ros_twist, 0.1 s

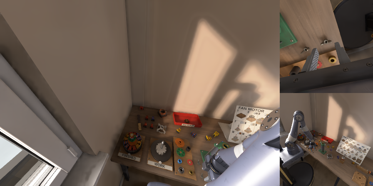R 294 -138 62, 1 0 -100, -100 0 -1, 43. Base. Camera 24 179 764, 77 24 -59, 30 -95 0

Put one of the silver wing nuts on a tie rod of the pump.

twist: {linear: {x: 0.004, y: -0.007, z: -0.075}, angular: {x: 0.00, y: 0.00, z: 0.00}}
gripper: {position: 0.043}
cmd_vel: {linear: {x: 0.000, y: 0.000}, angular: {z: 0.00}}
